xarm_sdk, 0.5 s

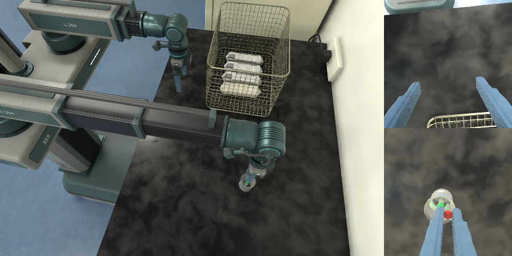R 782 -166 77, 0 -1 -100, 0 100 -1, 11. L 485 169 77, 0 0 -100, 0 100 0, 80. Camera 676 -420 769, -13 48 -87, 98 21 -3
right.set_servo_cartesian([781.6, -166.5, 76.6, -179.6, 0.0, -179.9])
right.set_gripper_position(122)
left.set_servo_cartesian([484.5, 169.5, 77.0, 180.0, -0.1, -180.0])
left.set_gripper_position(850)

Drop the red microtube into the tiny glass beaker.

right.set_servo_cartesian([781.6, -166.9, 72.1, -179.6, 0.0, -179.9])
right.set_gripper_position(83)
left.set_servo_cartesian([483.7, 169.0, 72.0, 180.0, -0.1, -180.0])
